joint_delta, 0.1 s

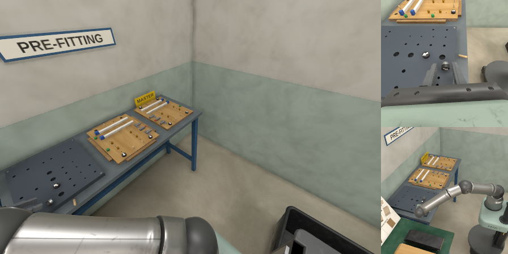R joints -46 57 -8 61 -40 94 -52, 578 268 50, 15 -81 -56, -98 -18 0, 33. Torso joints 407. Base. Camera -13 84 609, 49 -60 -63, -78 -63 0

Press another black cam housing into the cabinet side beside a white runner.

R497506497498495505499500
